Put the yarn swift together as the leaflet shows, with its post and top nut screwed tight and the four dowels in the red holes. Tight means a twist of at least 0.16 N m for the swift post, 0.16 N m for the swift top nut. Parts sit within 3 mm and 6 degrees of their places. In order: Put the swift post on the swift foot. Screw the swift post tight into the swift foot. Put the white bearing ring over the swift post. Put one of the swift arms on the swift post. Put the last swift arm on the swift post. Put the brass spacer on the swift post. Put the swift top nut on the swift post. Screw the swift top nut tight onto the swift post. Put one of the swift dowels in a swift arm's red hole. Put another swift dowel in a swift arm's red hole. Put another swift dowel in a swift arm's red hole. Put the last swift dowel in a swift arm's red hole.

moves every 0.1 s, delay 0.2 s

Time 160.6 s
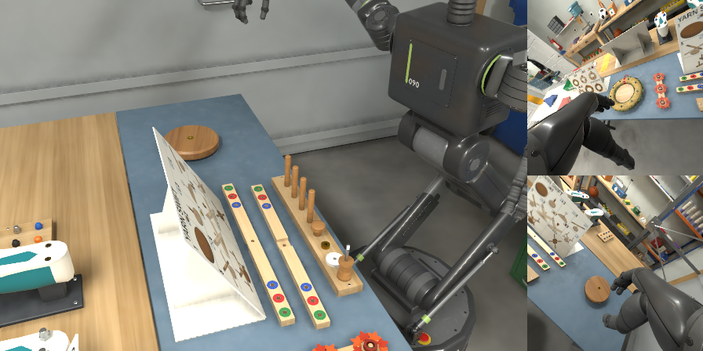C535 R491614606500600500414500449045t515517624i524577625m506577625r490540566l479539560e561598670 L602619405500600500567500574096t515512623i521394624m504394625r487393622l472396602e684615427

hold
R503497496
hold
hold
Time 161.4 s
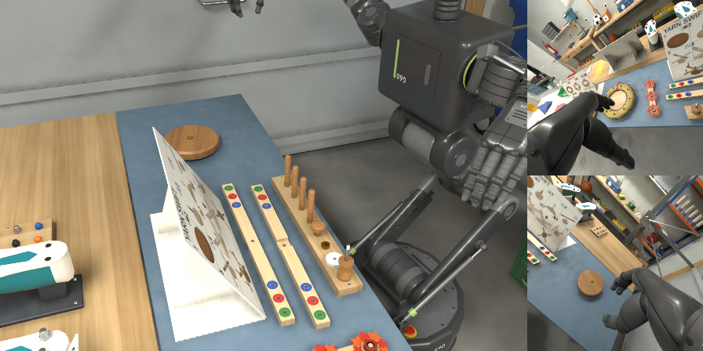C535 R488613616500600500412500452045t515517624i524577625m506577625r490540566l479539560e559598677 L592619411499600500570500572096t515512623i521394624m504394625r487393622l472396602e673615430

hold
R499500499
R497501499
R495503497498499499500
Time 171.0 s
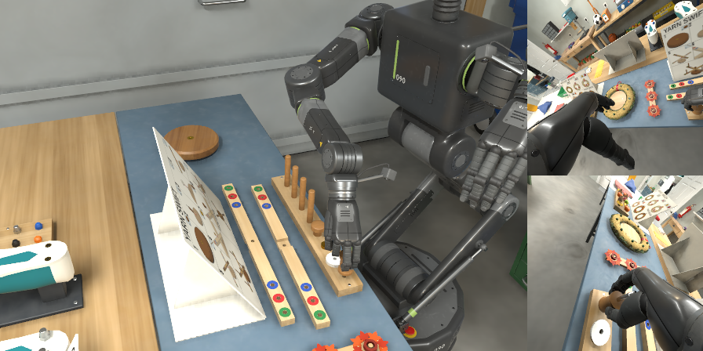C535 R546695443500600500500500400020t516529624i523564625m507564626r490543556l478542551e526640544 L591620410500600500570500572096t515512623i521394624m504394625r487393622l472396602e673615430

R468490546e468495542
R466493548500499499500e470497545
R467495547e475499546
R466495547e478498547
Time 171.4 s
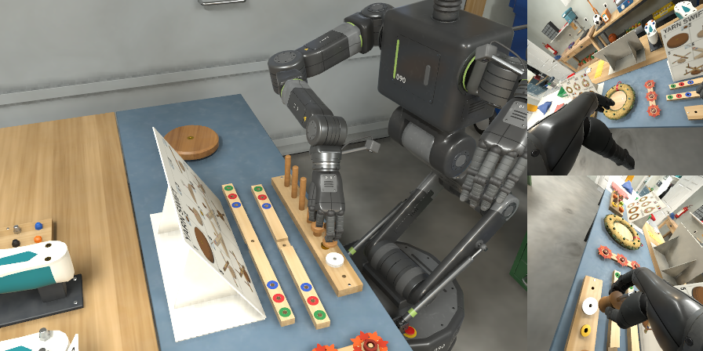C535 R537685457500600500500500400020t516529624i523564625m507564626r490543556l478542551e514635557 L591619410500600500570500572096t515512623i521394624m504394625r487393622l472396602e673615430

R467495547e482497547
R467496548501499500500e485497547
R466495548e488496548
R466495547e492496547
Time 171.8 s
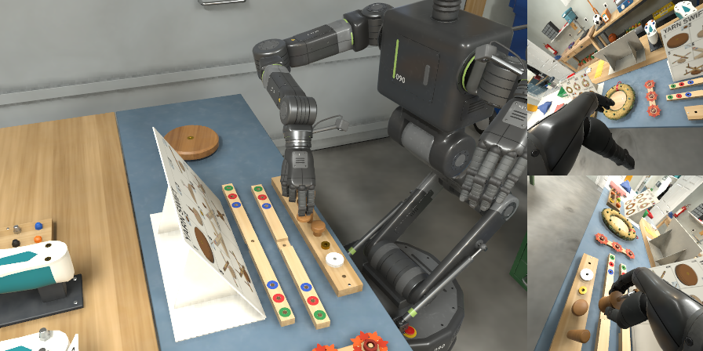C535 R523684476500600500501500400020t516529624i523564625m507564626r490543556l478542551e505635577 L591620410500600500570500572096t515512623i521394624m504394625r487393622l472396602e673615430

R466495547e495495547
R468495546e498495545
R467496548500499500500e500496545
R467495547
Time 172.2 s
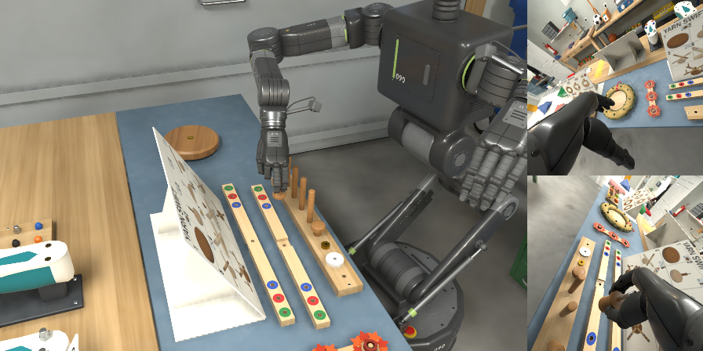C535 R509682495500600500501500400020t516529624i523564625m507564626r490543556l478542551e501633598 L591619410499600500570500572096t515512623i521394624m504394625r487393622l472396602e673615430

R466495547
R466495547
R467495547
R467495547501499500500
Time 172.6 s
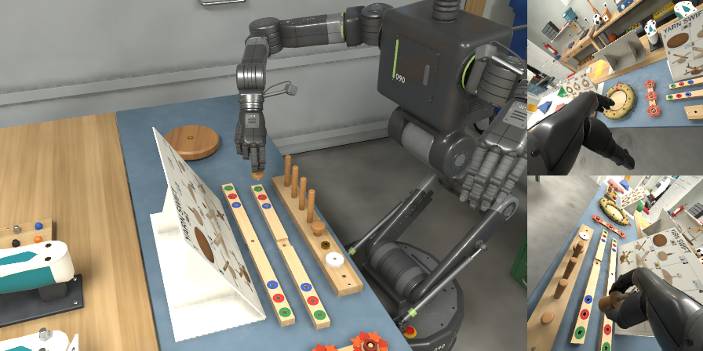C535 R495680515500600499502499400020t516529624i523564625m507564626r490543556l478542551e502632616 L591620410500600500570500572096t515512623i521394624m504394625r487393622l472396602e673615430

R467495547e509494529
R466495547e509493526
R466495547e509495523
R466496547e509497520
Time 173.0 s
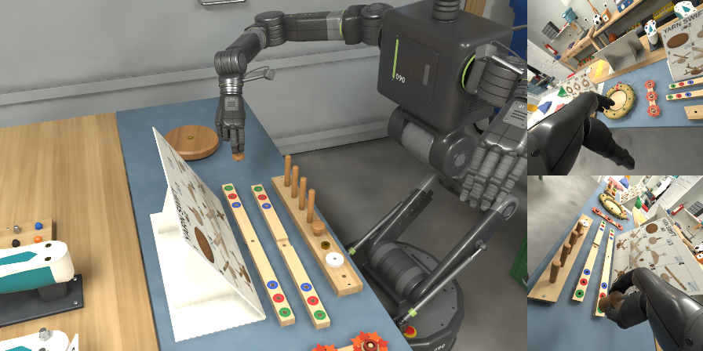C535 R481678534500600500503500400020t516529624i523564625m507564626r490543556l478542551e506631630 L591620410500600500570500572096t515512623i521394624m504394625r487393622l472396602e673615430

R467496547500499500500e508497517
R467495547
R467495546
R466495547
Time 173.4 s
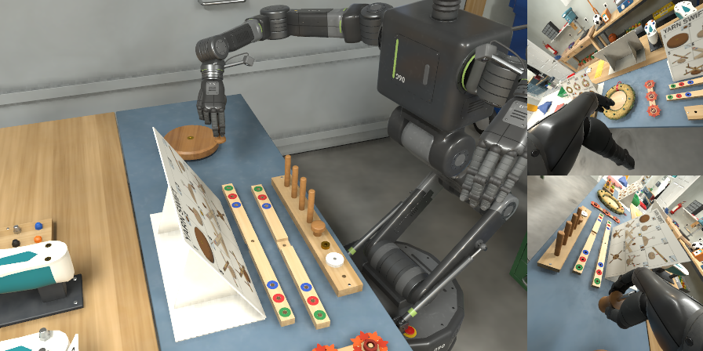C535 R467677553500600500504500400020t516529624i523564625m507564626r490543556l478542551e510629639 L591619410500600500570500572096t515512623i521394624m504394625r487393622l472396602e673615431

R467495547
R467496546501499500500
R469503543e495498492
R472512538e495500489
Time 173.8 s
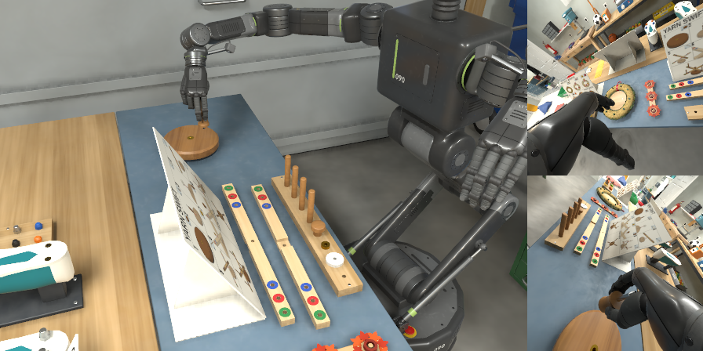C535 R454675573500600500504500400020t516529624i523564625m507564626r490543556l478542551e511628642 L591619410500600500570500572096t515512623i521394624m504394625r487393622l472396602e673615430

R482520525
R493524511
R499517502
R500507500
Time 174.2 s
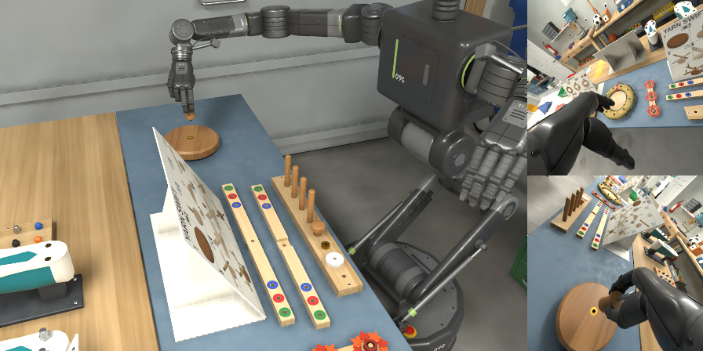C535 R442679588501600500505500400020t516529624i523564625m507564626r490543556l478542551e509629638 L591619411500600500570500572096t515512623i521394624m504394625r487393622l472396602e673615430

hold
R501499500
hold
R500502500
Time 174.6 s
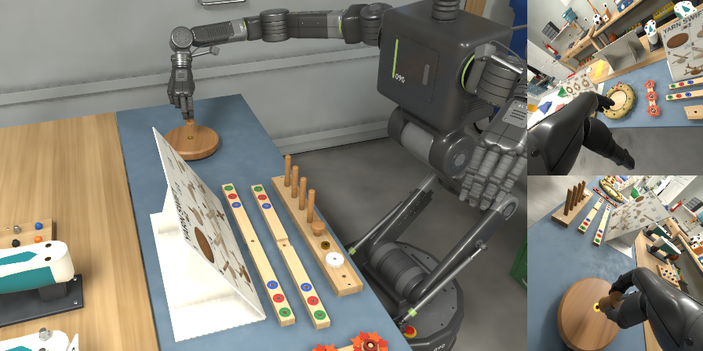C535 R442684589500600500505500400020t516529624i523564625m507564626r490543556l478542551e509631637 L591619410500600500570500572096t515512623i521394624m504394625r487393622l472396602e673615430

R500509499499500501500
R500514498498500501500
R500516498498500502500
R499514499
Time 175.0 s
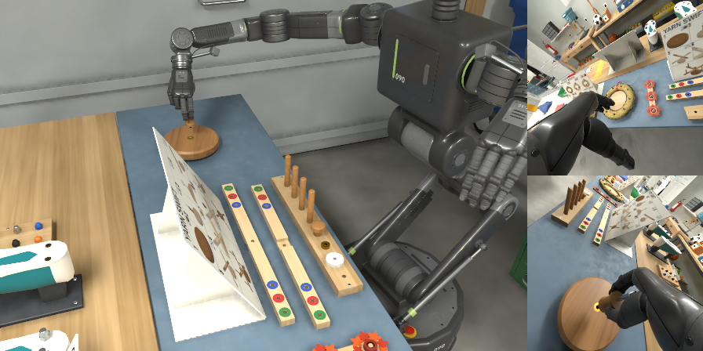C535 R442686589500600500505500400020t516529624i523564625m507564626r490543556l478542551e509632637 L591619410500600500570500572096t515512623i521394624m504394625r487393622l472396602e673615430

R500511500
R500506500
hold
hold
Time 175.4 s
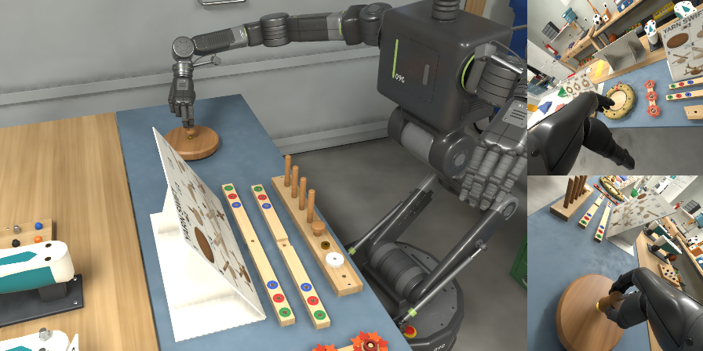C535 R442692588498600498505498400020t516529624i523564625m507564626r490543556l478542551e510635637 L591619411500600500570500572096t515512623i521394624m504394625r487393622l472396602e673615430

R501499500
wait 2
R500500501
R500501501
R500503500
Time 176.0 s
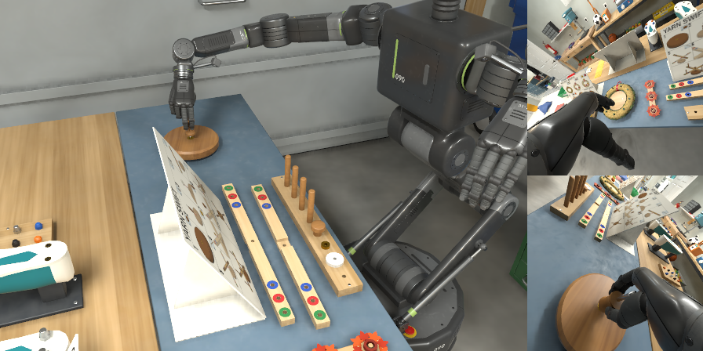C535 R442693588498600498505498400020t516529624i523564625m507564626r490543556l478542551e510635636 L591619411500600500570500572096t515512623i521394624m504394625r487393622l472396602e673615430

R500504500
R500505500
R500506500
hold
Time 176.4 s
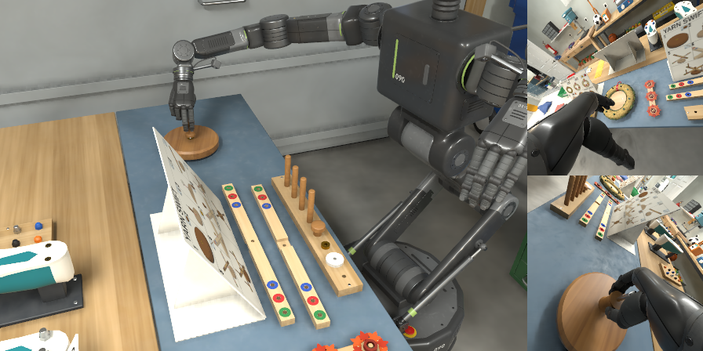C535 R441695588498600498505498400020t516529624i523564625m507564626r490543556l478542551e510636636 L591619410500600500570500572096t515512623i521394624m504394625r487393622l472396602e673615430

hold
R501501500501513499500
R500501500502526498500t502523493i499490497m499487495e511493524
R501501500501535498500t502520494i499492498m499489496
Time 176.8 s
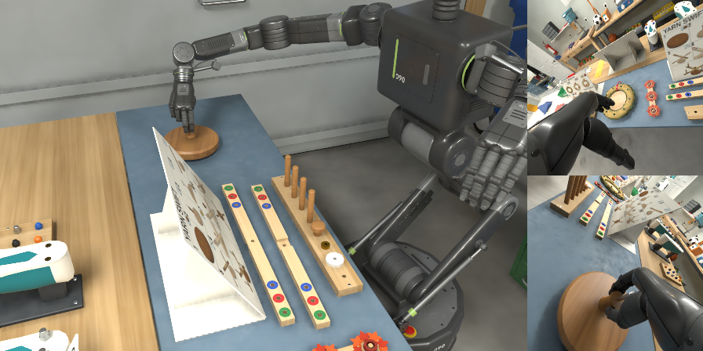C535 R441696588498600498503498400020t515529624i523564625m507564626r490543556l478542551e509636635 L591619410500600500570500572096t515512623i521394624m504394625r487393622l472396602e673615430

R501501501500539499500t502518495i499493498m499490496
R501501501500540500500t502516495i499494498m499491496
R501501500500537500500t502515496m499491497
R501501500500534500500t502514497i499495499
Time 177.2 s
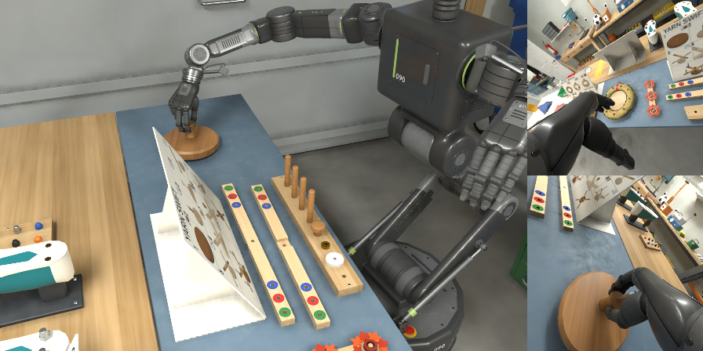C535 R442696588500600500455500411020t515529624i524564625m506564626r490543556l478542551e515633646 L591619411500600500570500572096t515512623i521394624m504394625r487393622l472396602e674615431

R502501500500534500500t502513497m500492497
R502501499500535500500
R502501499500536500500t502512497e501510499
R501501499500538500500e499518494
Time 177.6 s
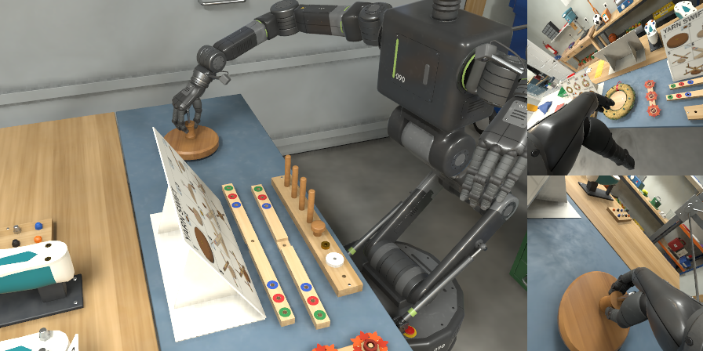C535 R442696588500600500418500443021t515529625i524565625m505565626r490543556l478542551e518630652 L591619411500600500570500572096t515512623i521394624m504394625r487393622l472396602e674615431

R501501499500543500500
R501501499500549500500
R501501499500553500500t502511497
R501501498500553500500
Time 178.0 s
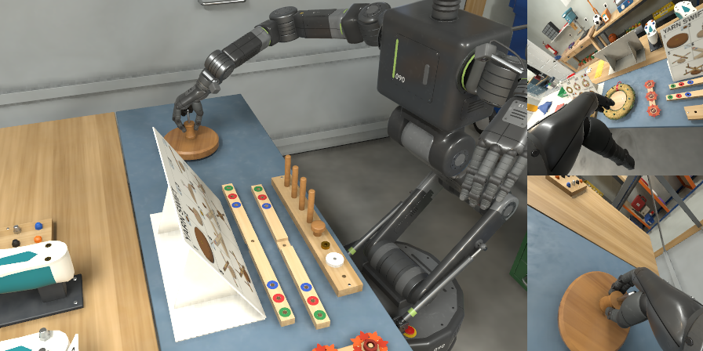C535 R442696588500600500400500497021t515529625i524565625m506565626r490543556l478542551e518635650 L591619411500600500570500572096t515512623i521394624m504394625r487393622l472396602e673615431

R501501498501546499500
R501501498501534499500t502508498i500496499m500494498
R501501499501508499500t501503499i500499499m500498499
R501501499500482500500t500499500i500501500m500501500
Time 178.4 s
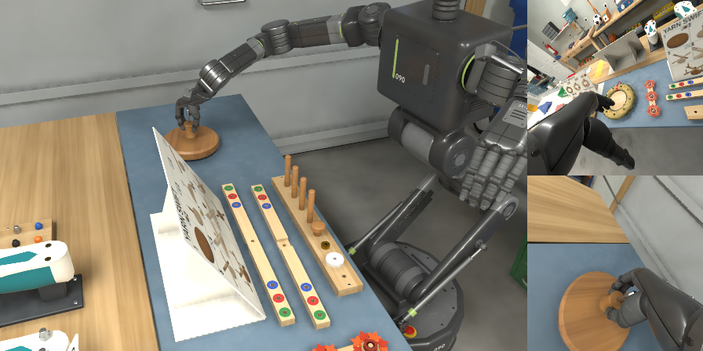C535 R442696587499600499421500561021t515529624i524565625m506565626r490543556l478542551e511641636 L591619410500600500570500572096t515512623i521394624m504394625r487393622l472396602e673615430

R501500500500461500500i500501500m500501500e513488532
R501500501500450500500t500498500i500502500m500501500
R501499501500447499500t500497500i500502500m500501500
R501499501500447500500t500495500i500504500m500503499r500499501l500499501
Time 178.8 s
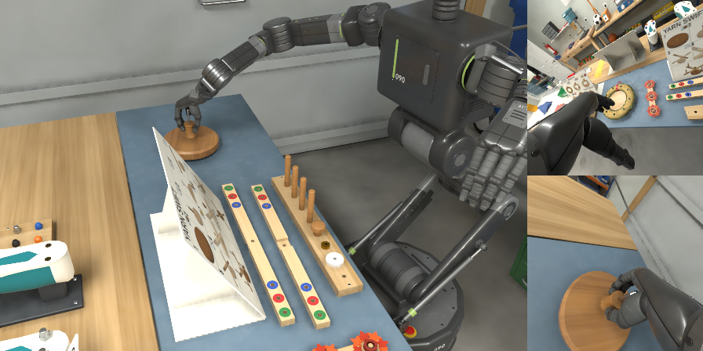C535 R442696587500600500406500535024t515528625i524566625m505567626r490543556l478542551e513640640 L591619410500600500570500572096t515512623i521394624m504394625r487393622l472396602e673615430

R500498501499452500500t500497500m501503499r500497503e511485520
R500498501499458500500i499502500r500498506l500499504
R499498501499462500500m501500500r500499504
R499499501499464500500r500500503l501499506
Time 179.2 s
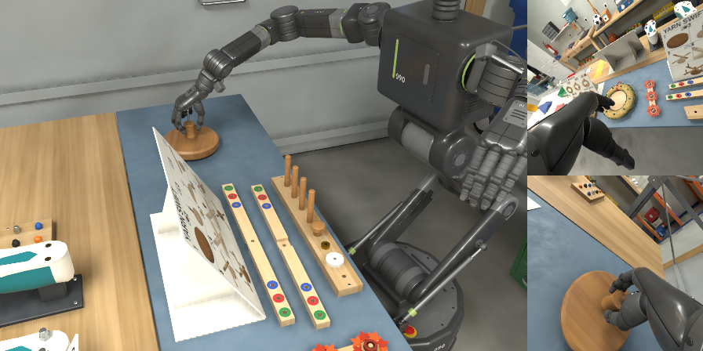C535 R442697587501600501406501465032t515524624i524570625m506571625r490540558l478541552e518634651 L591619411500600500570500572096t515512623i521394624m504394625r487393622l472396602e673615431

R498498502499465500500r500501504
R499499501499464500500t500503500i500497500m500498500r500500505l501499504
R500500500499462500500t500505500i500495500m500495500
R500500499500460501500t500505500i500495500l500500501
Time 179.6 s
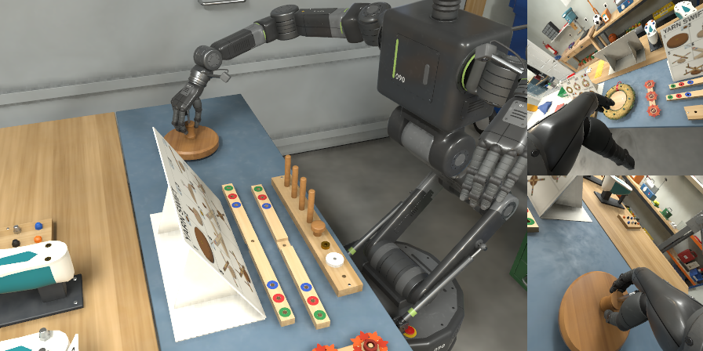C535 R442696588501600500435501424032t515524624i523570625m507570625r490540564l479539558e518633651 L591619411500600500570500572096t515512623i521394624m504394625r487393622l472396602e673615431

R500499499500460501500t500505500i500495500m500495500
R500499499500462500500t500499500i500495500m499500500
R500499499500478500500t500501500i500499500m500499500
R500499500500503500500t500507498i500499499m500497499r500500499
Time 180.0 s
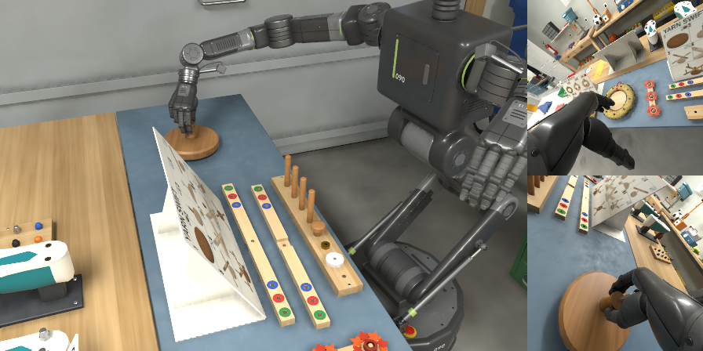C535 R442696588500600500486500401023t515527625i524565626m507566626r490540566l479539560e513638642 L591619411500600500570500572096t515512623i521394624m504394625r487393622l472396602e673615431

R500499501501525500500t500513497i500497498m500495498r500500497l500500497
R501499501500538500500t500509498i500498499m500497499l501500497
R501499500500542500500t501509498i499496499m500497499r500500497
R500498500500540500500t502510497m500496498r500500497l501501498
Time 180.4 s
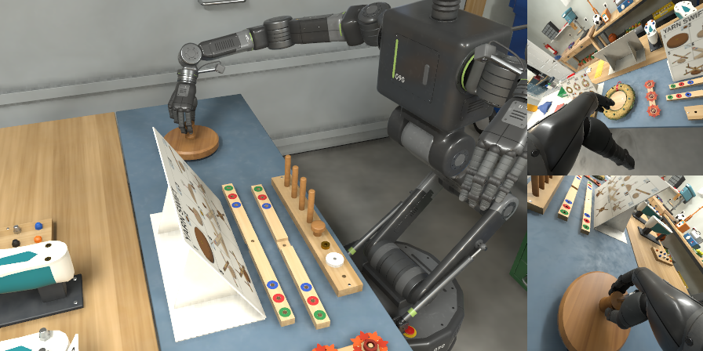C535 R442696588501600500475501403022t515527625i524564625m506565625r490540564l479539558e513638641 L591619410500600500570500572096t515512623i521394624m504394625r487393622l472396602e673615430

R500498499500537501500t503511498i499495499m500494498r500500497l500500498
R500499499500537501500t503512497i499494499r500500497l500500498
R501499499500537500500r500500497l500500498e504502504
R501499499500538500500m499493498l500501498e502513498
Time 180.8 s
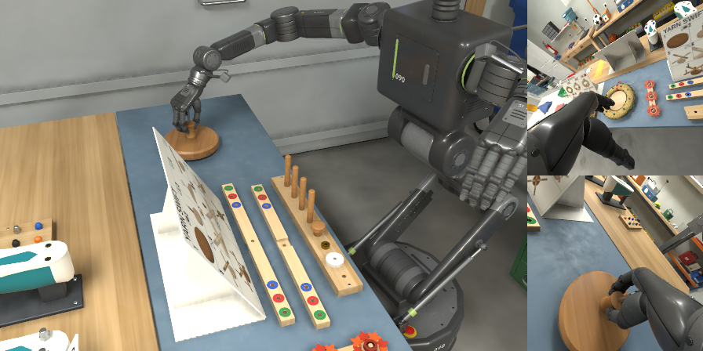C535 R442697588500600501427500431021t515528624i524564625m507565625r490540561l479540555e519635651 L591619411500600500570500572096t515512623i521394624m504394625r487393622l472396602e673615431

R500499499500540500500t503512497i499494498r500501498l500501498e500521492
R500499499500546500500
R500499499500551500500
R500499500500554500500m500493497r499501499l500501499
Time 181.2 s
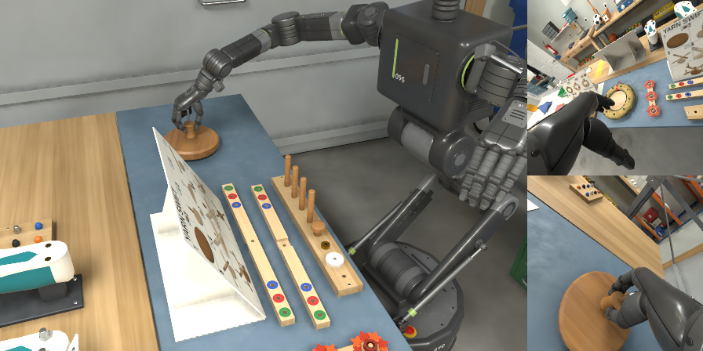C535 R442696587500600500402500480021t515528624i524564625m506565625r490541558l479540553e520638651 L591619411500600500570500572096t515512623i521394624m504394625r487393622l472396602e673615431

R500499500501553500500
R500499499501546499500e483512461
R501499499501533499500t502508498i499496499m500495498
R501499500501506499500t501502500i500499500m500499500
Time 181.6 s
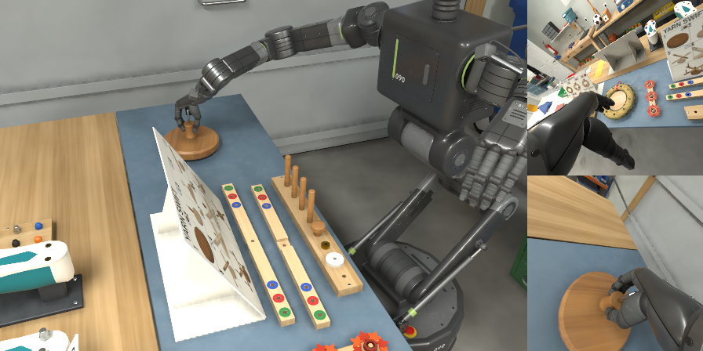C535 R441696587499600499414500551021t515528624i524563625m506565625r490541557l478541552e515646639 L591619411500600500570500572096t515512623i521394624m504394625r487393622l472396602e673615431

R501499500501480499500t500499500i500501500m500501500e505491517
R501499500500460499500t500499500i500501500m500501500
R501499500500450499500t500498500i500502500m500502500
R502499501500446500500t500497500i500503500m500502500
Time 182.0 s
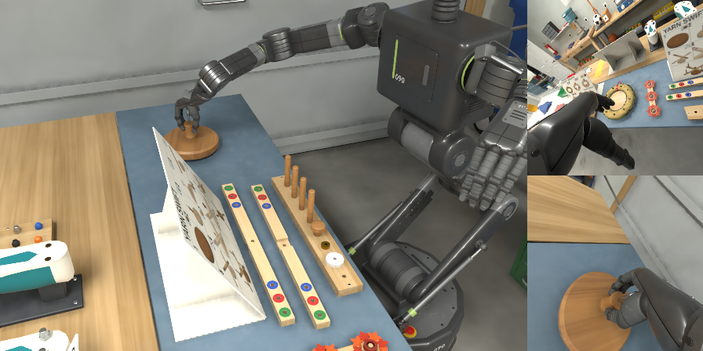C535 R441696587500600500413500550024t515527625i524565625m506567626r490541557l478542552e513646635 L591619410500600500570500572096t515512623i521394624m504394625r487393622l472396602e673616430

R501499501500447500500t500496500i500504500m500503500
R501499502499453500500e510484520
R500500502499458500500t500499500i500502500r501498503l500500502
R499499502499462500500r500499506l501498505
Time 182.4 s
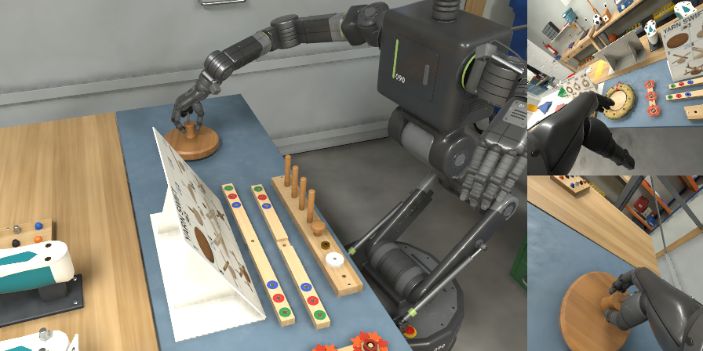C535 R442696587500600501403501477030t515524625i524568625m506570626r490541557l478542552e519640649 L591619411500600500570500572096t515512623i521394624m504394625r487393622l472396602e673615430

R499500501499462500500l500499503
R499499501499463500500r500500503l501498503
R500499501500462500500t500506500i500495500m500494500r500500504l500499504
R500499500500459500500
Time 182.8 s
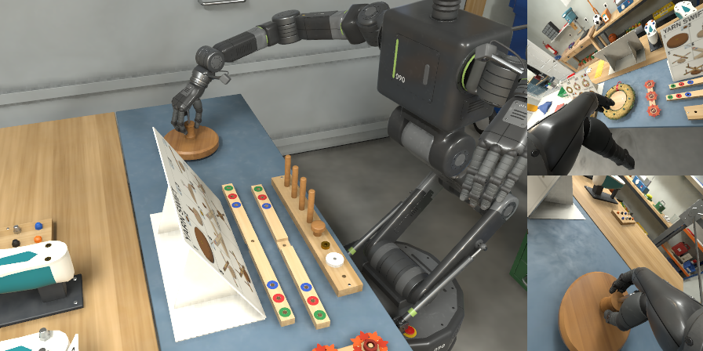C535 R442696587500600500429500429032t515523625i524570625m506570626r490540562l478540555e520637651 L591619411500600500570500572096t515512623i521394624m504394625r487393622l472396602e673615431

R500500500500458500500t500506500i500495500m500494500
R500500499499460500500t500500499i500495500m500499500
R500499499499466500500t500502499i500499500m500498499
R501499500500490500500t499507498i499498499m500496498r500500499e494497491
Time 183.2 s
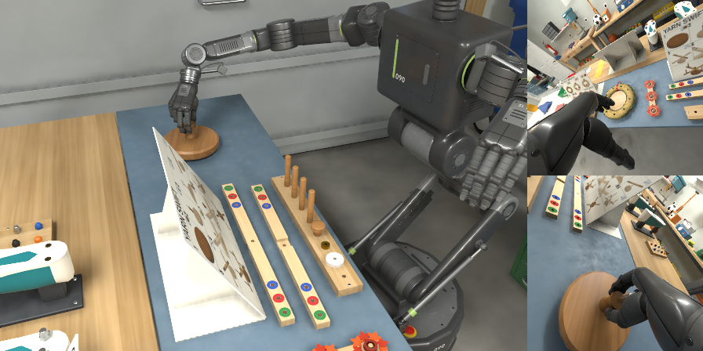C535 R442696588500600500479500402023t516527625i524565626m506565626r490540566l478539559e515641643 L591619411500600500570500572096t515512623i521394624m504394625r487393622l472396602e673615431

R500499500501516500500t500513497i499497499m500494498r500500497l501500497
R501499501501533500500t500515496i499495498m500494498
R500499501500540501500t501514497r500500497
R500499500500542501500r500500497l501501498
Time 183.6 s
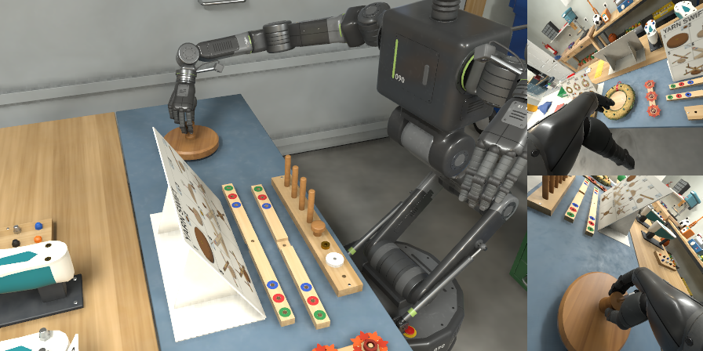C535 R442696587501600500482500402022t515527624i524563625m506564625r490540564l479539558e512641639 L591620410500600500570500572096t515512623i521394624m504394625r487393622l472396602e673615430

R500499500500540500500t502513497m500493497l501501498
R500499499500538500500r500500497l500501498
R501500499500538500500e505501506
R501499499500540500500r500501497l500500498e504512500
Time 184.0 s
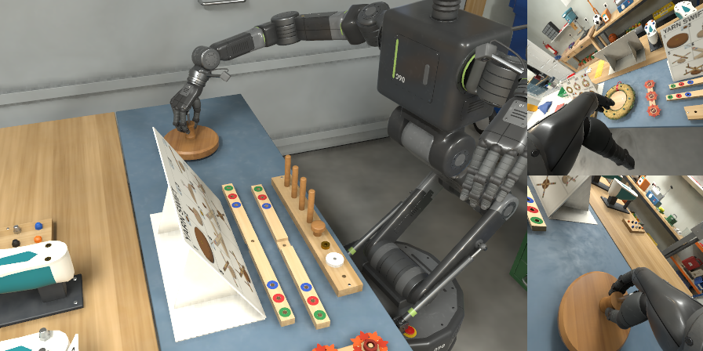C535 R442696588500600500432500427021t515528624i524563625m506564625r490540561l479540555e519638650 L591619411500600500570500572096t515512623i521394624m504394625r487393622l472396602e673615430

R500499499500542500500e502520493
R500499499500547500500t503512497r500501498l500501498
R500499500500552500500
R500500500500554500500
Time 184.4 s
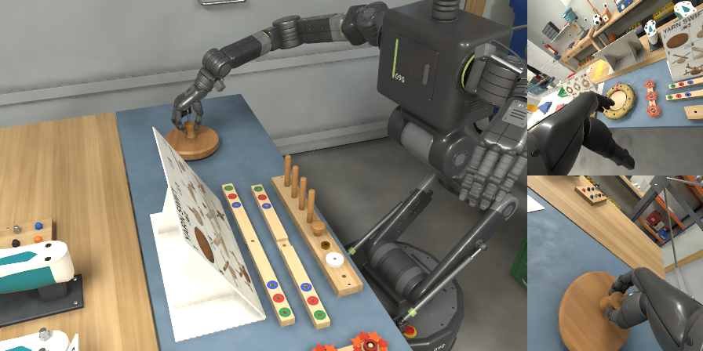C535 R442696587500600500403500477021t514528624i524563625m506565625r490541558l479540553e521641651 L591619411500600500570500572096t515512623i521394624m504394625r487393622l472396602e673615430

R500500499500554500500r500501499l500501499
R501499499501548499500e483512460
R501499499501538499500
R501499499501522499500t503512497r499501499
